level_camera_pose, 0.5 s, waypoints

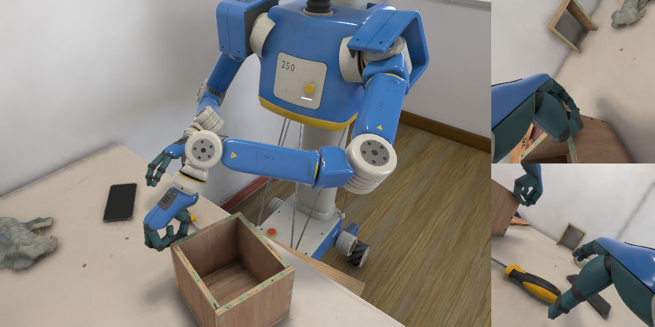R -206 652 791, -23 81 -54, -63 -55 -55, 96, tips 15 -12 123, 23 106 124, 6 106 125. L -151 591 510, 9 99 -13, 79 1 61, 0, tips 18 -37 107, 19 -51 107, 6 -44 66. Base. Camera 1443, 0 59 81, 100 0 0
R448663448477581446437445445096t500500500i500500500m500500500 L462648378509599487579501561000t500500500i500500500m500500500 B500500500

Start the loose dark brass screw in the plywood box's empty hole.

L462648377t499496498i501503499
